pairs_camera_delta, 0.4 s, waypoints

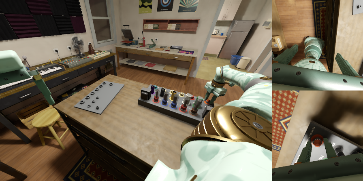R 513 67 701, 1 82 57, 21 56 -80, 35. L -265 49 222, 0 82 58, 68 -42 60, 110. Base. Head -47 35. Camera 542, 0 -82 -57

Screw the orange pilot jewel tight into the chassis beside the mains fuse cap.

R: position x=+0 y=+0 z=+0 rotation rx=-0.3 ry=-41.3 rz=-28.3 | L: position x=-1 y=+0 z=+1 rotation rx=-0.3 ry=+0.0 rz=-0.1 | base forward=+0 left=+0 turn_left=+0.0 | head pan=-0.1 tilt=+0.0
